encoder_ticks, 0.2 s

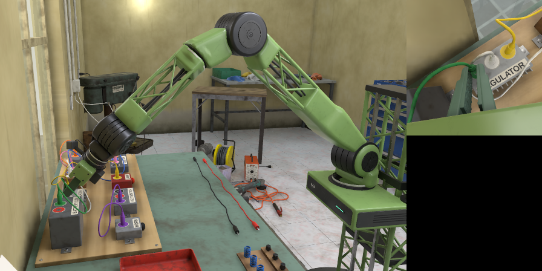R joints -14 47 85 -55 22 77, 1087 184 913, 61 -17 -78, -26 -97 0, 10. Torso joints 550. Base. Camera 882 1216 1374, -18 -95 -27, -98 18 2
1885,2578,3014,1420,2302,2919,10,550,0,0,2048

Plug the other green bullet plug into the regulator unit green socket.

1885,2583,3017,1405,2298,2935,0,550,0,0,2048
